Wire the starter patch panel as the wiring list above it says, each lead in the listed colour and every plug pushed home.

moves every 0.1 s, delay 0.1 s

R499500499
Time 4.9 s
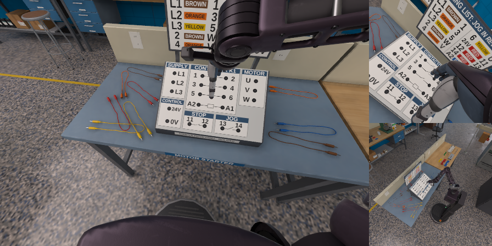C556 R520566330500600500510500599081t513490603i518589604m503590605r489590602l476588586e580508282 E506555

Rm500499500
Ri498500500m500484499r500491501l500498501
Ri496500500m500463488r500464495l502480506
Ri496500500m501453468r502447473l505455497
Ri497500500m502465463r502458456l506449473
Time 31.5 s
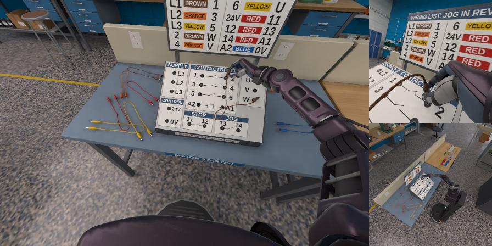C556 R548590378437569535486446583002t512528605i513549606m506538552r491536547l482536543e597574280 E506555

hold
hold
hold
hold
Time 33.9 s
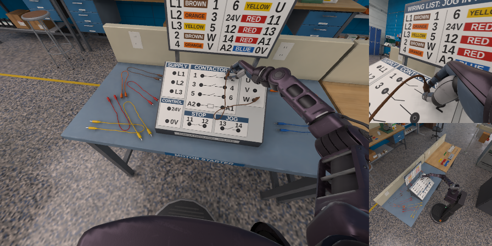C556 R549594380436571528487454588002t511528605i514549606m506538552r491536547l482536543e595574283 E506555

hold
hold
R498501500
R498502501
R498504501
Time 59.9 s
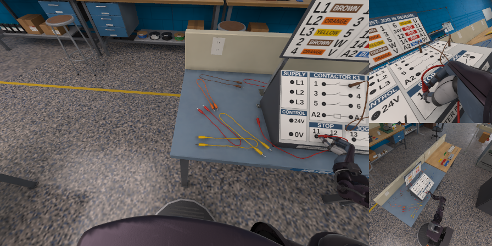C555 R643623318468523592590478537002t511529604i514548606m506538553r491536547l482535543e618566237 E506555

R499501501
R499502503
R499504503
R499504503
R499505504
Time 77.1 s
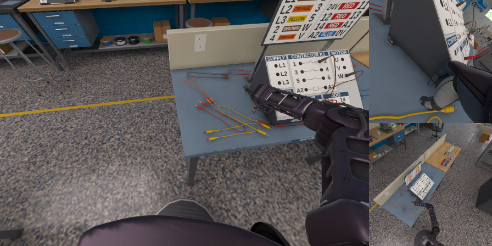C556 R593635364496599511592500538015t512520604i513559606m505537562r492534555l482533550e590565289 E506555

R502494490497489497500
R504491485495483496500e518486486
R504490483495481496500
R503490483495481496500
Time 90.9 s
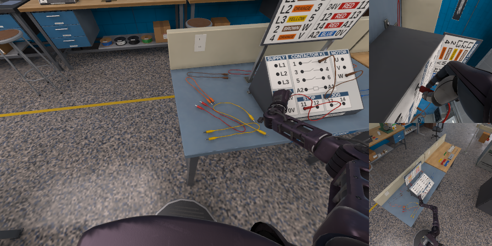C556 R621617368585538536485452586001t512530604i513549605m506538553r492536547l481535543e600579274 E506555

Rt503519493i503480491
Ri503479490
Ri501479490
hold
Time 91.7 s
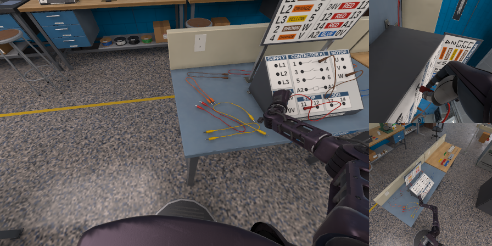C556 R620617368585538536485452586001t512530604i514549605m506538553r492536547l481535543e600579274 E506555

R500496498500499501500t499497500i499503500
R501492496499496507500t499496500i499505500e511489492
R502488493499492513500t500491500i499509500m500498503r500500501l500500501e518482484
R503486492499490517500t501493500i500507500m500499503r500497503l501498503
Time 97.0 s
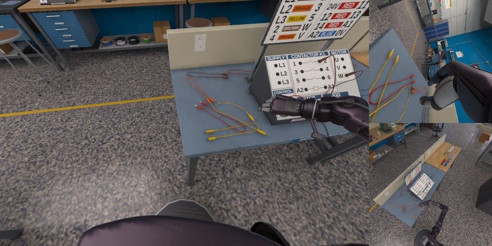C556 R575601333483580558403475507015t512520604i513558605m506537562r492534555l482533550e618555245 E506555

R472509485500481493500
R473510486500481492500
R474511486500481492500
R473512486500481492500
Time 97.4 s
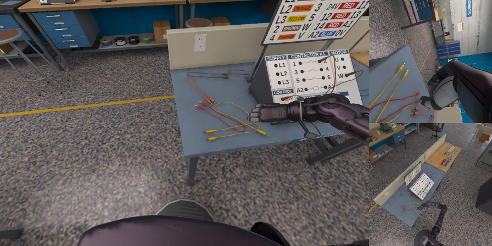C555 R565605327477582553403486480015t512520604i513558605m506537562r492534555l482533550e617556249 E506555

R474512486500481492500
R474512487500481492500
R474513487500481493500
R473513487500481493500
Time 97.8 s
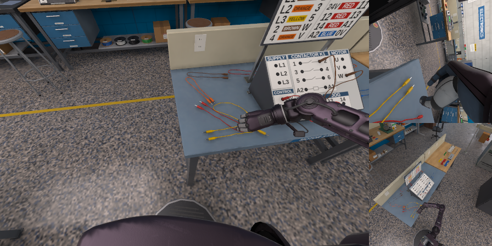C556 R554611321473584547411496455015t512520604i513558605m506537562r492534555l482533550e615557256 E506555

R473513486500481492500
R474513486501481492500
R474513486501481492500
R473512486500482493500
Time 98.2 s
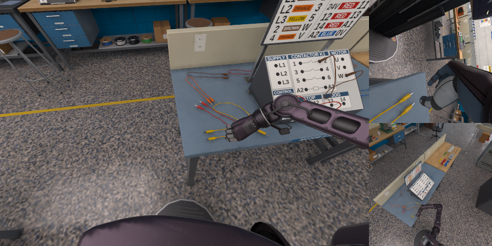C556 R544616315471587540426506433015t512520604i513558605m506537562r492534555l482533550e611558264 E506555

R475511487500484493500
R484507492500489495500
R493503497
R498500499
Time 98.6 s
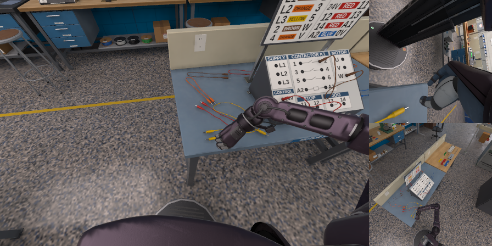C556 R536620311471589534441512420015t512520604i513558605m506537562r492534555l482533550e607559273 E506555

hold
hold
B501497503
B503490513
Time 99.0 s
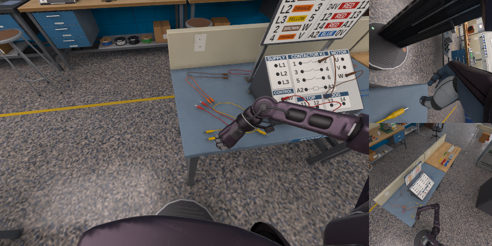C556 R536620311471589534441511420015t512520604i513558605m506537562r492534555l482533550e606559273 E506555

B508479528
B512467543
B516457556
B519450565
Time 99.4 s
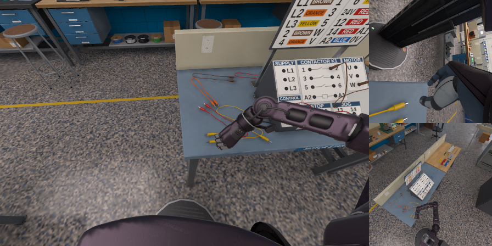C555 R537620311471589534441512420015t512520604i513558605m506537562r492534555l482533550e606559271 E506555

B522445572
B524441577
B524442577
B523444575
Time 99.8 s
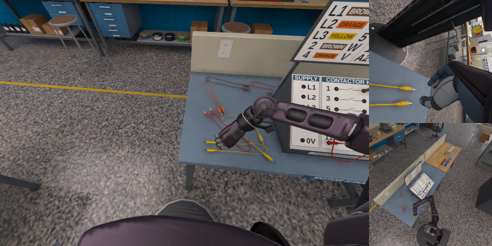C555 R536620311471589534441511420015t512520604i513558605m506537562r492534555l482533550e604559270 E506555

B521449568
B518455560
B513464547
B509475534
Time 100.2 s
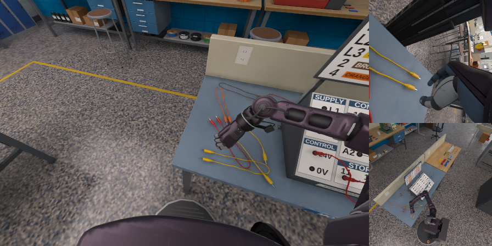C556 R535620311470589534441511420015t512520604i513558605m506537562r492534555l482533550e604559271 E506555

R498499498 B505486518
hold
hold
hold
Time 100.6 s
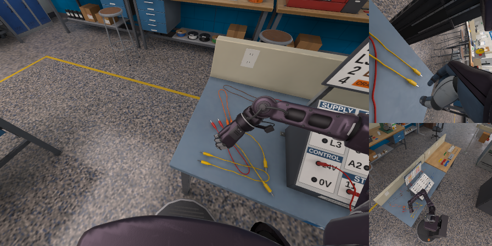C556 R535620311471589534441511420015t512520604i513558605m506537562r492534555l482533550e606559273 E506555

hold
hold
hold
hold
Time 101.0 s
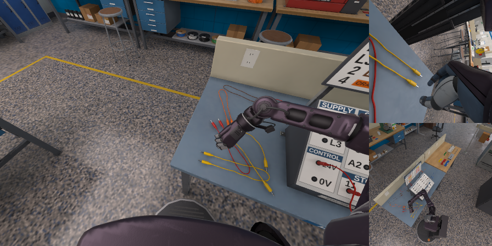C556 R536620311471589534441511420015t512520604i513558605m506537562r492534555l482533550e606559273 E506555

hold
R492504492500495504500
R485509485500490508500
R481512482501487510500
R481512482501486511500
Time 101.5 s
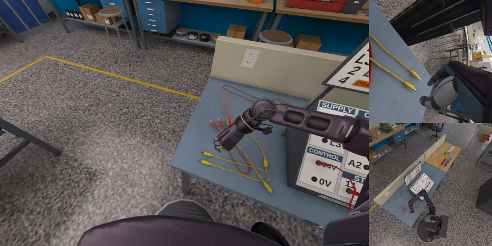C556 R533622308464588532446508416015t512520604i513558605m506537562r492534555l482533550e606561273 E506555

R483516484500486511500
R486522488500486510500
R491526492500488509500
R496525496500491506500
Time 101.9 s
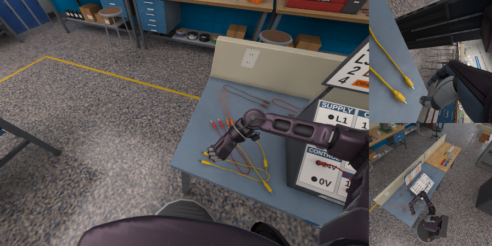C556 R526629301446581523463502407015t512520604i513558605m506537562r492534555l482533550e603569275 E506555

R499516498500496503500
hold
R499500500501500500500
hold
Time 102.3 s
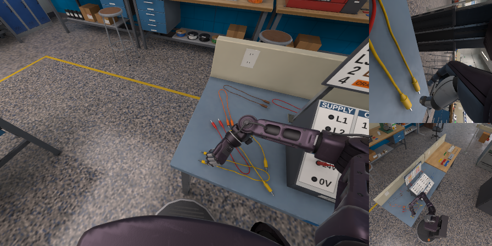C556 R525635300439577519470500405015t512520604i513558605m506537562r492534555l482533550e601574275 E506555

hold
R497506496498500500500t500501500i500499500
R496513493496500500500t500502500
R496516494496500500500t500501500
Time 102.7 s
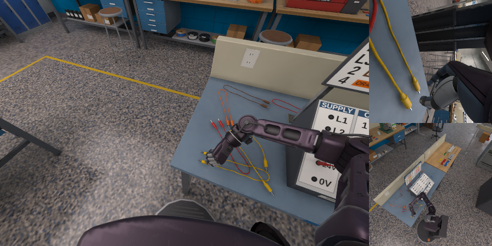C556 R525636300439577518470499404015t512520604i513558605m506537562r492534555l482533550e601574275 E506555

R498514497497500500500t500501500i500498500
R498513498i500499500
R499511499
R499507499
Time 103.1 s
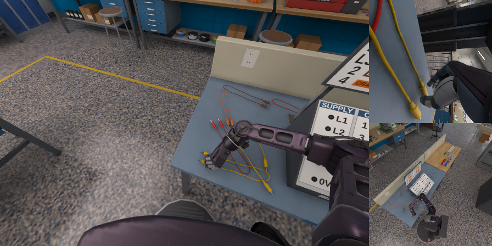C556 R524642298439578515471495405013t513521604i513557605m506537562r492534555l482533550e599578276 E506555

R499503499
Rt503499500
Rt503504500i500495500
hold
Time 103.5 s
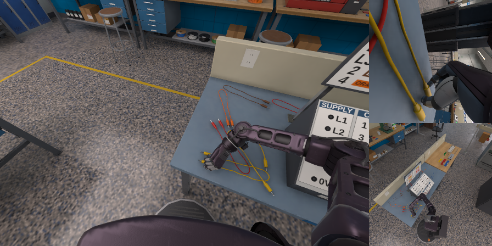C555 R524644298439578515470495405012t510522604i513556605m506537562r492534555l482533550e599579276 E506555

Ri501494500
Rt503505500i501493499
R499502500t502505500i501493499
Ri501493499
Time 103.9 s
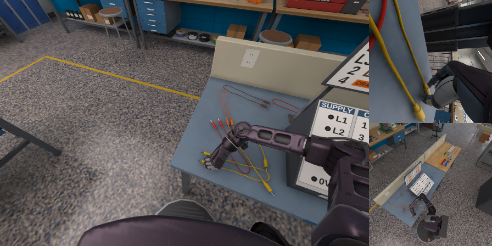C555 R524644298439577515471495405007t511525604i513552606m506537562r492534555l482533550e599579276 E506555

Rt502505500i501493500
Rt502505500
Rt502502499i501495498
Rt502507498i502490496m500500499r500500499
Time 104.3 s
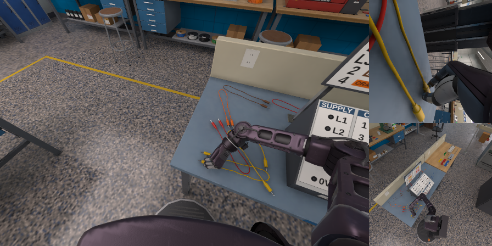C555 R524643298438577515471495405003t511528605i513550607m506537562r492534555l482533550e599579276 E506555

Rt503512496i503485494m500500497r500500497l500500498
Rt503513496i503483494
Rm500500497
Rt502512496m500500497r500500498l501500498
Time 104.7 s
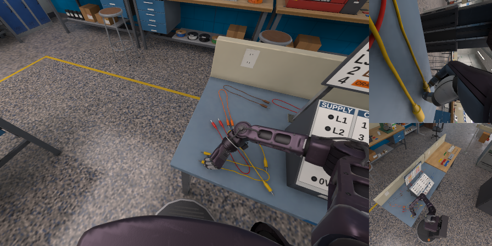C555 R524643298438577515471495405001t511529604i513550606m506537559r492534553l482533548e599579276 E506555

Rr500500498
Rm500500497r500500498l500500498
hold
Rm500500498r500500498l500500498
R500497501500501500500t503518493i504478490m500500498r500500498
R501486502499504501500t503519493i505477490m500500498l500501498
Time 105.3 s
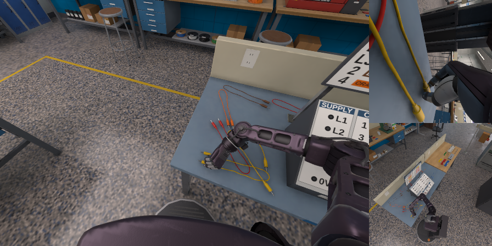C555 R524643298438577515471495405001t511530604i513550606m506537555r492534550l482533545e599579276 E506555

R503478503498508504500t502517494i503480492m500500498r500501499
R504478503496513506500t502511496i502487495m500501498
R505482503495515508500t502509497i502489496r499501499l500501499
R507483504494516509500r499501499
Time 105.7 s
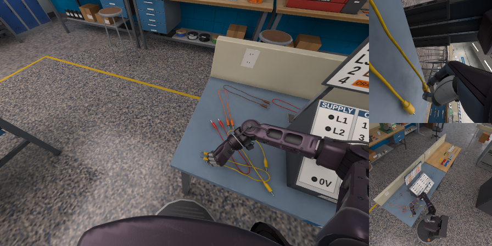C556 R526636299436574520458488410002t511529604i514548606m506538553r492534548l482534543e602576272 E506555

R509485506494516509500
R509486507494516508500r500501499
R510487508495517508500
R510487507494516509500
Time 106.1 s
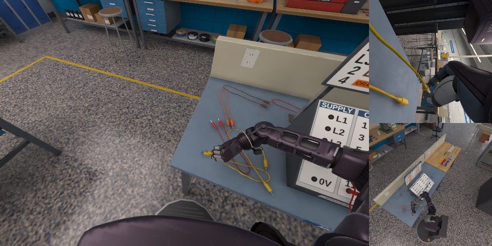C556 R529630302433569528442475423003t511528604i514548606m506538552r491535547l482535542e607576264 E506555

R510487507494516509500
R510487508495516509500
R510488508495517508500
R510488507494516508500
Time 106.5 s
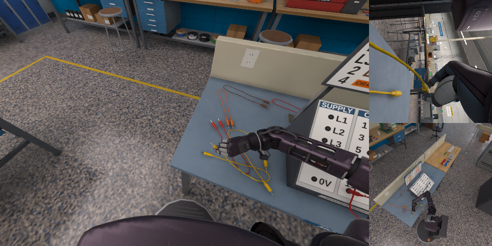C556 R534624306433563539430462440003t511528604i514548606m506538552r492536547l482535542e611575257 E506555

R510487508494516508500
R510487508495516509500t503511497i501490497r500501500
R510488508495516509500
R510487508494516508500
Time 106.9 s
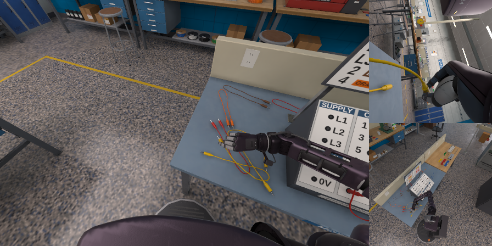C556 R538619310436559549424449461003t511528604i514549606m506538552r492536547l482535542e613574250 E506555

R508489506496513506500
R503494503
hold
hold
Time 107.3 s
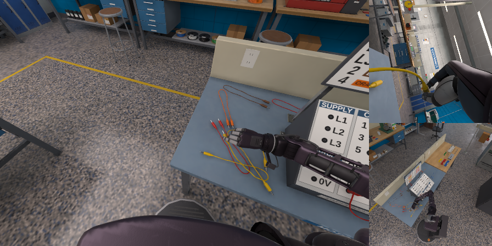C555 R541615312439557555423442474003t512528604i514549606m506538552r492536547l482535542e615572246 E506555

hold
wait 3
R498501500
hold
hold
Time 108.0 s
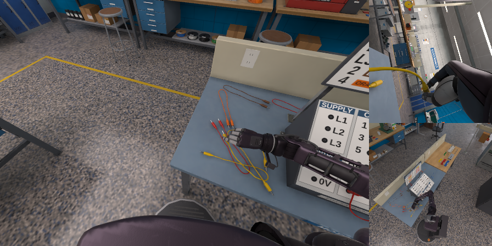C555 R541616312439557555423442474003t512528604i514549606m506538552r492536547l482535542e615572246 E506555

hold
B496498500
B486491500
B473482500
B461475500
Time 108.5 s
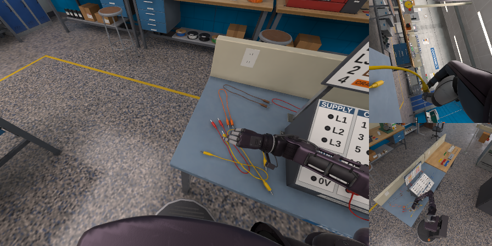C556 R541616312439557555423442474003t512528604i514549606m506538552r492536547l482535542e616572244 E506555

R502498495500500501500 B455471500
B457472500
B466477500
B480487499
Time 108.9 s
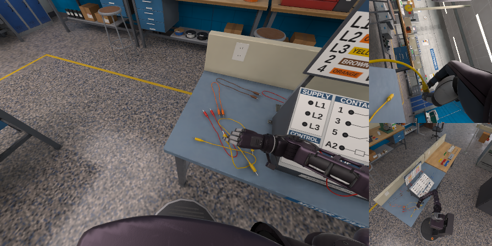C555 R541616312439557555423441474003t512528604i514549606m506538552r492536547l482535542e615573247 E506555

hold
hold
hold
R500500499
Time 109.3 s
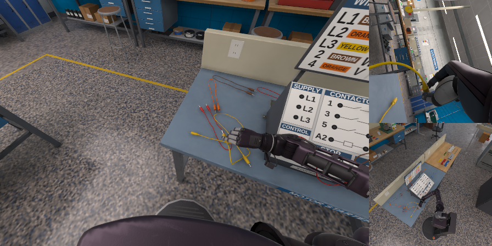C555 R541616313439557555423441475003t512528604i514549606m506538552r492536547l482535542e615573247 E506555

hold
hold
hold
hold
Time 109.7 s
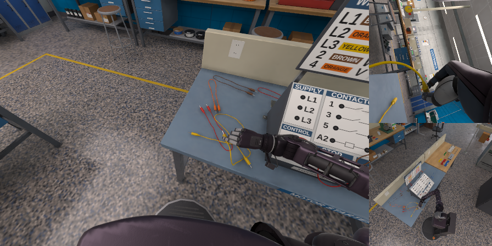C555 R541616312439557555423441474003t512528604i514549606m506538552r492536547l482535542e615573246 E506555

E494497
E473489
E440476
E405463
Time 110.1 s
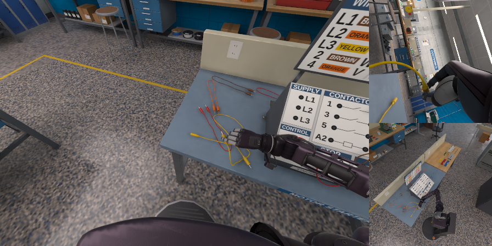C555 R539616313437557553424441473003t512528604i514549606m506538552r492536547l482535542e614573249 E505554

E378452
E365447
E369448
E389456
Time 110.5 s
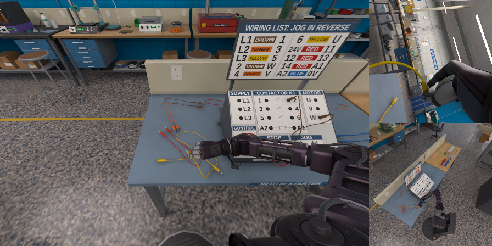C545 R501620319421557522442441443003t512528604i514549606m506538552r492536547l482535542e596576292 E480544

E423470
hold
hold
hold
